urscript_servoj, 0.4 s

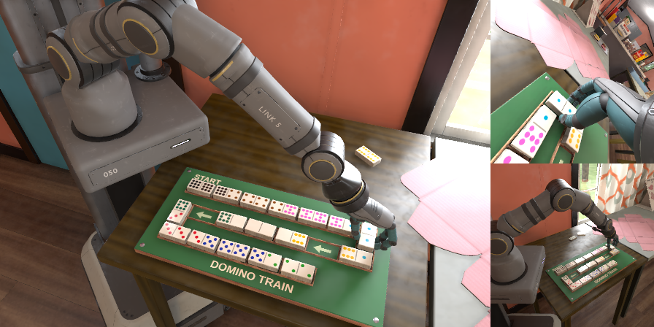R joints -18 54 16 81 -26 11 11, 554 306 36, 0 0 -100, 80 60 0, 23, tips 13 22 105, 17 57 105, 4 58 105. Torso joints 504. Base. Camera 768 -93 637, -60 37 -71, 54 84 -2
servoj([-0.3100, 0.9492, 0.2818, 1.4077, -0.4592, 0.1873, 0.1876])
rq_move(182)
set_thumb([0.013, 0.022, 0.105])
set_index([0.017, 0.057, 0.105])
set_middle([0.004, 0.058, 0.105])
set_torso([0.504])
set_base([0.000, 0.000, 0.0000])

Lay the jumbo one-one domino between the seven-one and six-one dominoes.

servoj([-0.3173, 0.9611, 0.2741, 1.4015, -0.4600, 0.1797, 0.1909])
rq_move(228)
set_thumb([0.014, 0.036, 0.101])
set_index([0.017, 0.047, 0.102])
set_middle([0.004, 0.053, 0.104])
set_base([0.000, 0.000, 0.0002])
